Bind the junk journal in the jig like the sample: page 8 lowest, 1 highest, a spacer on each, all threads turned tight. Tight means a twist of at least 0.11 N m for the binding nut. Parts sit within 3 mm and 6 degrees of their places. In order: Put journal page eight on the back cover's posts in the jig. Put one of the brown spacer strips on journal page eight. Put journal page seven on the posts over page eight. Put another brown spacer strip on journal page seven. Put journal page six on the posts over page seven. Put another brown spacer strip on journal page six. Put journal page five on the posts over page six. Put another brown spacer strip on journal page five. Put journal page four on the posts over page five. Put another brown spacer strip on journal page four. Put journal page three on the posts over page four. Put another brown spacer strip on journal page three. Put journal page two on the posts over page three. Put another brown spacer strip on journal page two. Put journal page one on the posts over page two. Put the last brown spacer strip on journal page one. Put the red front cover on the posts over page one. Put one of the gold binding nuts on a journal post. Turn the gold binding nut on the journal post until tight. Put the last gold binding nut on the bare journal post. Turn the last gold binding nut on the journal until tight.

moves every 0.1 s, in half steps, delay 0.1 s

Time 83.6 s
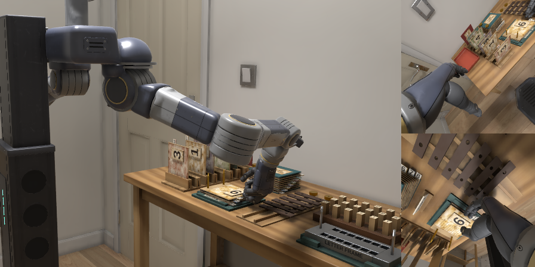C510 R536593568439540568527592470029t515525624i524568625m507569625r491538566l479539557e518539475 L433542645490599493408488463096t515512623i521394624m504394625r487393622l472396602e353534657

R520462485520450481500l500500502
R520468485523446477500r500501501
R519482483523448473500
R517492484524452468500
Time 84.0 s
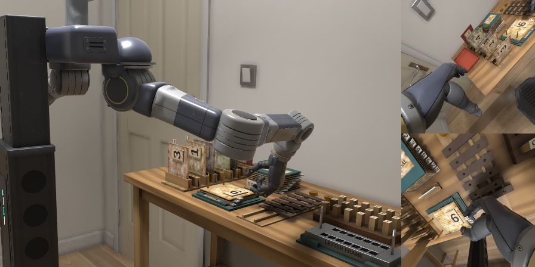C510 R540587564423541549545589495029t515525624i524568625m506569625r490540566l479539559e520537477 L433542645490599493408488463096t515512623i521394624m504394625r487393622l472396602e353534657

R516496482523458466500e494502492
R516496480519462464500
R514494481518466460500
R512494482515470459500
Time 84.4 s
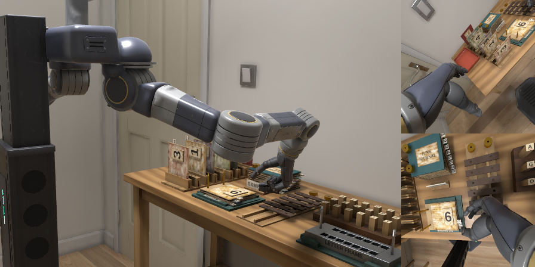C510 R545587560422555531562573527029t515525624i524568625m506569625r490540566l479539560e519538475 L433542645490599493408488463096t515512623i521394624m504394625r487393622l472396602e353534657

R514496481513472458500
R514496481511474454500e476502469
R511494480508478451500e472498464
R509494479502482449500e469498463
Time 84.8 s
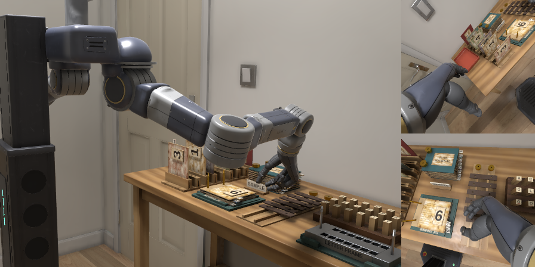C510 R549587555441578521575543551029t515525624i524568625m506569625r490540566l479539560e512539466 L433542645490599493408488463096t515512623i521394624m504394625r487393622l472396602e353534657

R509496481498484449500e471498467
R509498481493484447500
R507506482488486446500
R506526484485490450500
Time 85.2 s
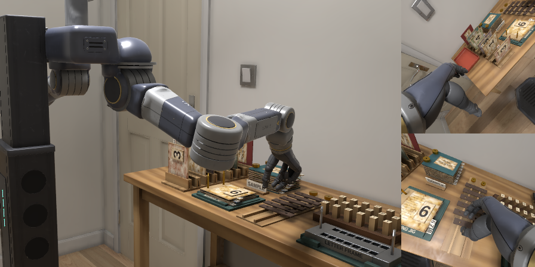C510 R552587551470594514579516559029t515525624i524568625m506569625r490540566l479539560e507538461 L433542644490599493408488463096t515512623i521394624m504394625r487393622l472396602e353534657

R505544487485492459500
R503540492488494472500
R500528496495498487500
R501514497
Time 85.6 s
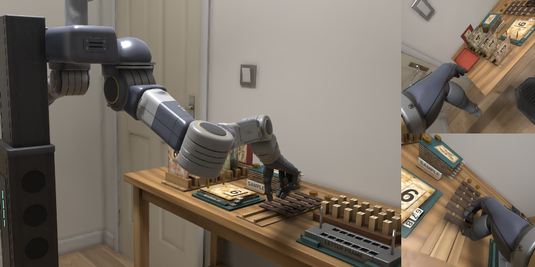C510 R555594548500600503577498564029t515525624i524568625m506569625r490540566l479539560e502542458 L433542645490599493408488463096t515512623i521394624m504394625r487393622l472396602e353534657

R499504498499500498500
hold
hold
hold
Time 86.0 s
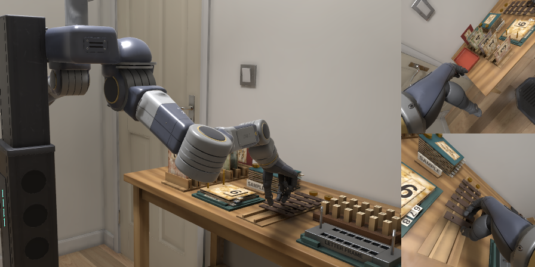C510 R555596548502600502577497564029t515525624i524568625m506569625r490540566l479539560e502543458 L433542645490599493408488463096t515512623i521394624m504394625r487393622l472396602e353534657

R497500499
R494502502500498500500
R490504507500494500500e504494500
R486504508500494500500
R490502507500496500500
R493504505500496500500
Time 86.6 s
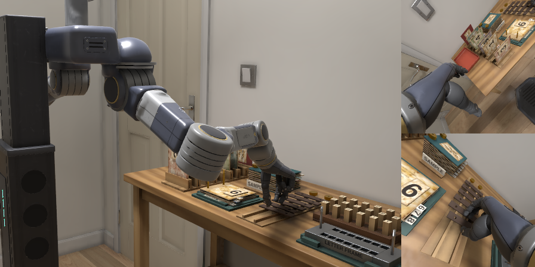C510 R553597549502600502575497566029t515525624i524568625m506569625r490540566l479539560e502543458 L433542645490599493408488463096t515512623i521394624m504394625r487393622l472396602e353534657

R494512502
R497520499
R499520498
R499516498
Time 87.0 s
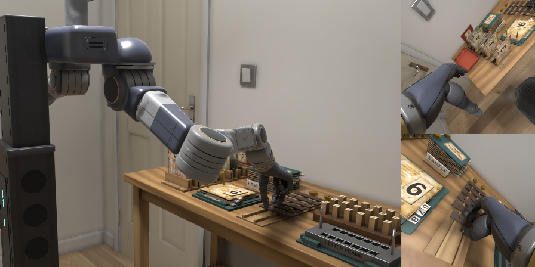C510 R552600550502600502574498568029t515525624i524568625m506569625r490540566l479539560e502544459 L433542645490599493408488463096t515512623i521394624m504394625r487393622l472396602e353534657

R493512494
R490508491
R490506491
R493504494
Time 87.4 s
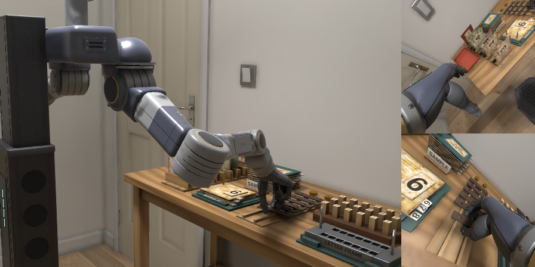C510 R552603549502600502574497567029t515525624i524568625m506569625r490540566l479539560e500546458 L433542645490599493408488463096t515512623i521394624m504394625r487393622l472396602e353534657

R496502495
hold
hold
hold
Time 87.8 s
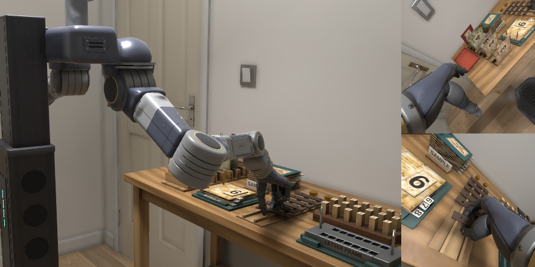C510 R551604548502600502574497568029t515525624i524568625m506569625r490540566l479539560e499547458 L433542645490599493408488463096t515512623i521394624m504394625r487393622l472396602e353534657

Rt500504500i500495500m500496500
hold
Rt500504500i500495500m500496500
Rt500503500i500495500m500496500
Rt500499500i500495500m500495500
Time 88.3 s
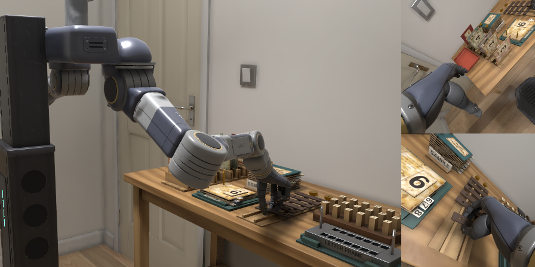C510 R551604548502600502574497568021t515529624i524563625m506565625r490540566l479539560e499547458 L433542645490599493408488463096t515512623i521394624m504394625r487393622l472396602e353534657

Rt500502500i499499500m500499500
Rt501508498i499499499m500499499r500500498l500501499
Rt501514496i499497498m500498498r500500497l501500497
R497492499t501513496i499495498m500495498r500500497l501500497
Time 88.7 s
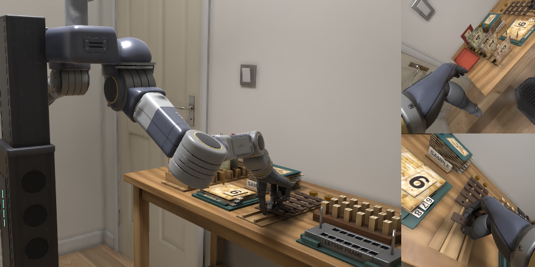C510 R551604548502600502574498568018t516530624i524563625m506564625r490540565l479539558e499546458 L433542645490599493408488463096t515512623i521394624m504394625r487393622l472396602e353534657

R498482501i499493498m500494498r500500497l501500497
R496456502500498500500r500500497
R493422505500494500500r500500497l500500498e518452492
R484408518500482500500r500500497l500500498e526438495
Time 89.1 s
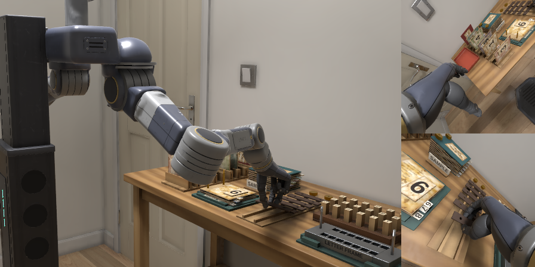C510 R550597549502600502573498568018t515530624i524562625m506564625r490540562l479539556e500544457 L433542645490599493408488463096t515512623i521394624m504394625r487393622l472396602e353534657

R469414535500466500500e531438502
R457438547500456500500r500501497l500501498
R453470553501450502500
R451490553503446501500
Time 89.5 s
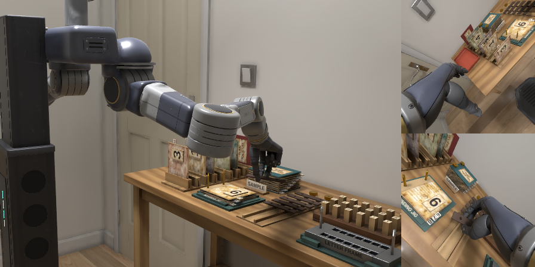C510 R543581557502600502552498585018t515530624i524562625m506564625r490540558l479540553e506532458 L433542645490599493408488463096t515512623i521394624m504394625r487393622l472396602e353534657

R451498553502446499500r500501499l500501499
R452500555500446500500e536504539
R452500555500446500500e539502546
R451498553500446500500r499501499l500501499e539504551
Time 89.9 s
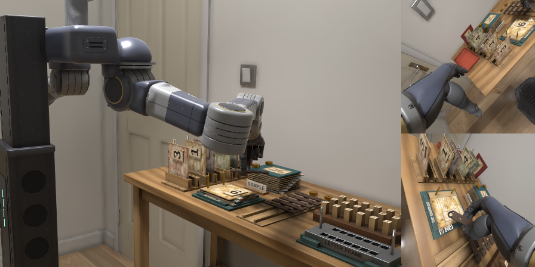C510 R533580569500600502513498599018t515530624i524562625m506564625r490541557l478541552e513532465 L433542644490599493408488463096t515512623i521394624m504394625r487393622l472396602e353534657

R451498553500448500500e538510558
R451498553500448500500e535514563
R451500553502446499500e534512570
R451500553503446501500e533508577
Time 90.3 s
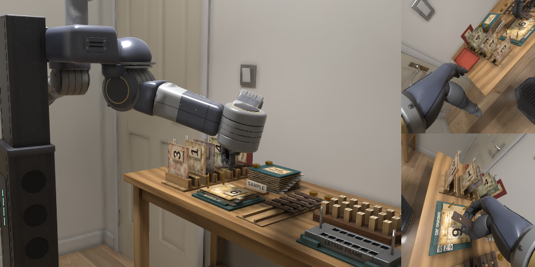C510 R522580581499600502472498596018t515530624i524562625m506564625r490542556l478542551e522534478 L433542645490599493408488463096t515512623i521394624m504394625r487393622l472396602e353534657

R451500553501448502500
R457502547500454500500
R467504536502464499500
R481506521502478499500
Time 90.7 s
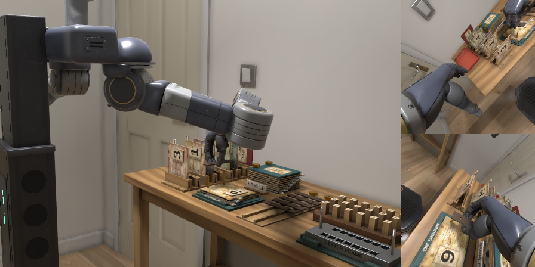C510 R512581593498600502439497579018t515530624i524562625m506564625r490542556l478542551e528535495 L433542645490599493408488463096t515512623i521394624m504394625r487393622l472396602e353534657

R492508506500492500500
R497508499
R499506498
R499504498
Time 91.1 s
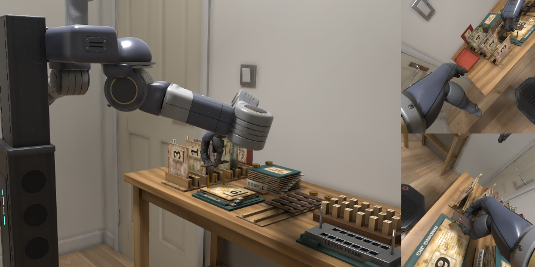C510 R510582595498600502434497575018t515530624i524562625m506564625r490542556l478542551e529537500 L433542645490599493408488463096t515512623i521394624m504394625r487393622l472396602e353534657

R499504498
hold
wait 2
Rt500511497r500499503
hold
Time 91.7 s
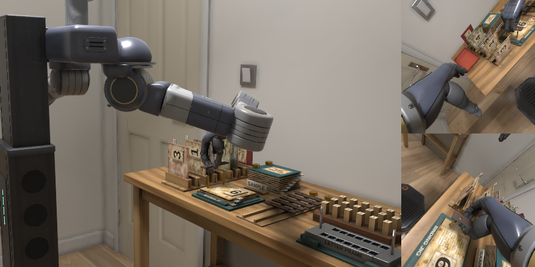C510 R510583595498600502434497575018t515530624i524562625m506564625r490542556l478542551e529537500 L433542645490599493408488463096t515512623i521394624m504394625r487393622l472396602e353534657

hold
Rr500499502
hold
Rr500499501
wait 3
R498500496496502495500
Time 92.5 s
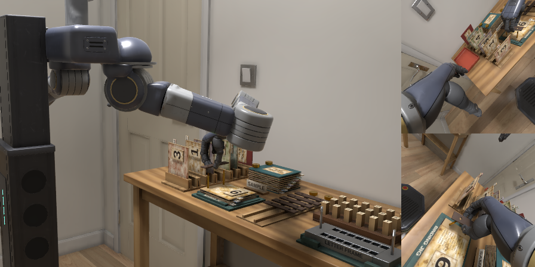C510 R510583595498600502434497575018t515530624i524562625m506564625r490540560l478542551e529537500 L433542645490599493408488463096t515512623i521394624m504394625r487393622l472396602e353534657

R498502496493506490500e508474503
R498506496491510484500
R498508496489510483500
R499508498490508487500
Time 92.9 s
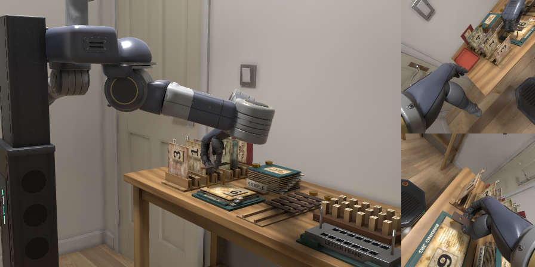C510 R511584594507600496438507578018t515530624i524562625m506564625r490540560l478542551e530531501 L433542645490599493408488463096t515512623i521394624m504394625r487393622l472396602e353534657

R501510497493506490500
R500510496
R498510496499502498500
R498510496
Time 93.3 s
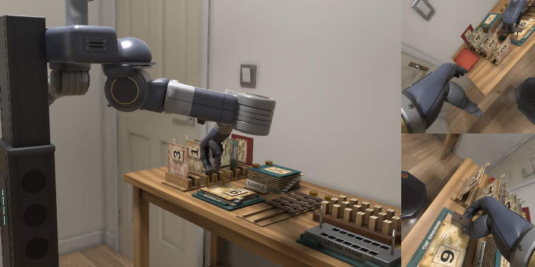C510 R511586594512599491441514580018t515530624i524562625m506564625r490540560l478542551e531530502 L433542645490599493408488463096t515512623i521394624m504394625r487393622l472396602e353534657

R499508498
R500508500
R498508501
R497508499
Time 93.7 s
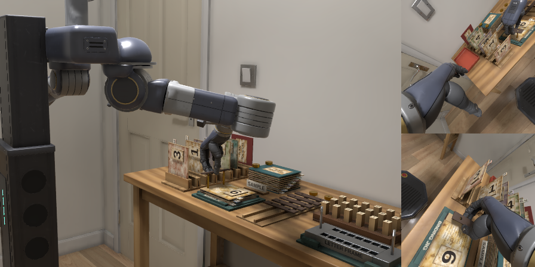C510 R511589594512599491442514580018t515530624i524562625m506564625r490540560l478542551e530531503 L433542645490599493408488463096t515512623i521394624m504394625r487393622l472396602e353534657

R499508498
R499508498
R498510496
R498512496503500503500
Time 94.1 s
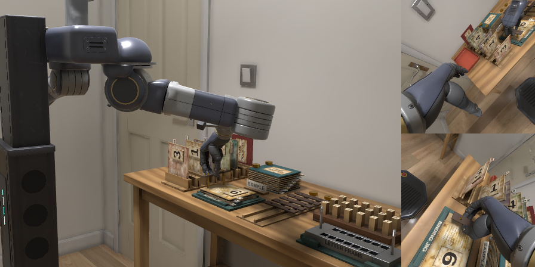C510 R511590594512599491442514580018t515530624i524562625m506564625r490540560l478542551e530532503 L433542645490599493408488463096t515512623i521394624m504394625r487393622l472396602e353534657

R501514497507500506500
R502518495510500509500
R502522495513500510500e486532478
R500520496510500509500e488526481
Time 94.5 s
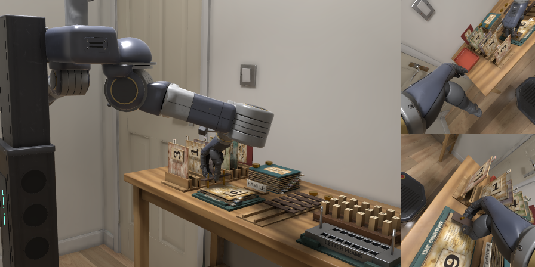C510 R511594594508600496442508581018t515530624i524562625m506564625r490540560l478542551e529537500 L433542645490599493408488463096t515512623i521394624m504394625r487393622l472396602e353534657

R501512497507500506500
hold
R499500498
hold
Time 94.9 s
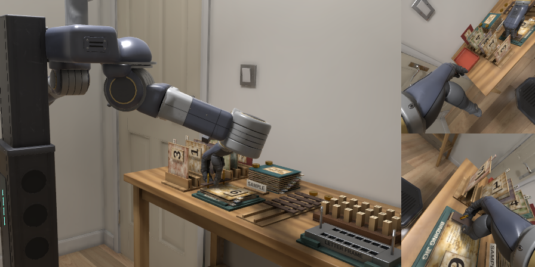C510 R511597594503600501441501581018t515530624i524562625m506564625r490540560l478542551e527541497 L433542645490599493408488463096t515512623i521394624m504394625r487393622l472396602e353534657

hold
Rt500506499i500497499m500497499
Rt501500500i500499500m500499500
Rt500499500i500502500m500502500
Rt500498500i500503500m500503500
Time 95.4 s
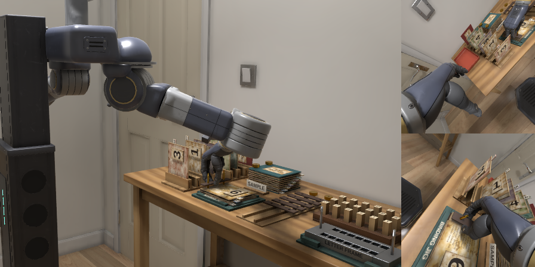C510 R511597594504600501441501581019t515529624i524562625m507564625r490540560l478542551e527541497 L433542645490599493408488463096t515512623i521394624m504394625r487393622l472396602e353534657

Rt500497500i500504500m500504500
Rt500494500i500507500m500506500r500500502l500499501
Rl501498505
Ri500504500r500500502l500499503
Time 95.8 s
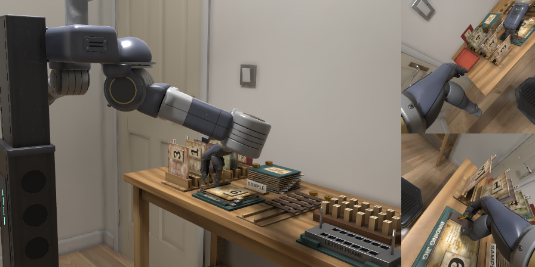C510 R511597594504600501441501581030t515524624i524569625m507570625r490540561l478541552e527541497 L433542645490599493408488463096t515512623i521394624m504394625r487393622l472396602e353534657

Rr500500502l501498503
Rr500500502l501498503
Rr500500502
Rr500500502
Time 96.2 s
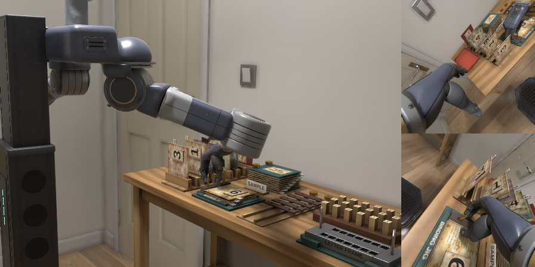C510 R511597594504600501441501581034t515522624i524571625m507572625r490540564l479539556e527541497 L433542645490599493408488463096t515512623i521394624m504394625r487393622l472396602e353534657

Rl500500502
Rr500501501
R499492498
R499478498l500501501
R499450498
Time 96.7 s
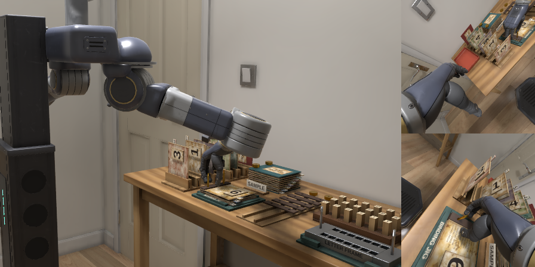C510 R511596594504600501441501581034t515522624i524571625m507572625r490540566l479538559e527541497 L433542645490599493408488463096t515512623i521394624m504394625r487393622l472396602e353534657

R499414498e513456501
R497388503500506500500e517438504
R497380512500516500500e516432506
R493398525501530502500e513436514
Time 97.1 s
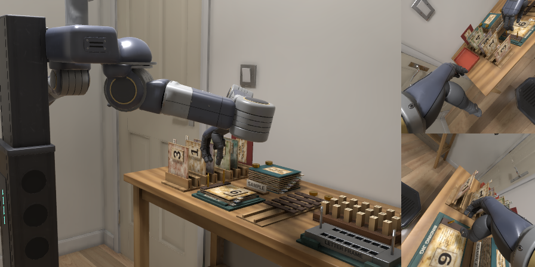C510 R511573595504600501446501584034t515522624i524571625m507572625r490541566l478539560e530528497 L433542645490599493408488463096t515512623i521394624m504394625r487393622l472396602e353534657

R490430539501544502500e510442524
R488462549501554502500e510444533
R487484551501558502500
R489496550503558501500
